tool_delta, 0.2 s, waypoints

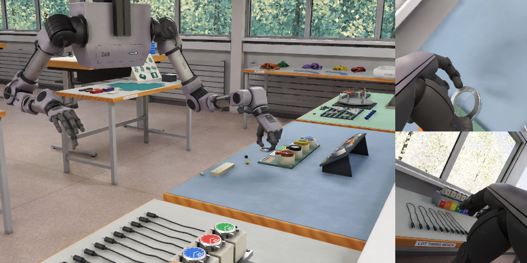R -394 373 1404, 46 78 -42, 33 -59 -74, 96, tips 15 -12 123, 26 105 124, 5 106 125, -16 106 122, -40 102 103. L 276 493 1670, 0 100 0, -53 0 85, 29, tips 15 -16 109, 23 -75 110, 5 -45 64, -12 -43 57, -28 -40 51. Base. Camera 563, 0 24 97, 100 -1 0

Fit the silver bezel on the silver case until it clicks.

R500500500500500500500t500500500 L440519500500500476485t501492498i499508497m500500500r500500500l500500500 B500500500
